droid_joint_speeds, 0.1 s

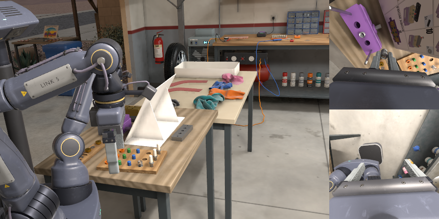R joints 18 -6 23 78 -18 109 0, 320 -306 378, 0 0 -100, 0 -100 0, 110. L joints 23 22 -67 70 19 80 -44, 208 661 179, 0 -1 -100, 65 -76 1, 20. Torso joints 509. Base. Camera 432 -1011 723, 0 94 -33, 100 -3 -6

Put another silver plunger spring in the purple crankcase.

[0.00, 0.00, -0.01, 0.00, 0.00, 0.00, -0.01, 0.00, 0.80, 0.37, 0.25, -0.21, 0.45, -0.09, -0.24, 1.00, 0.000, 0.000, 0.000, 0.00]
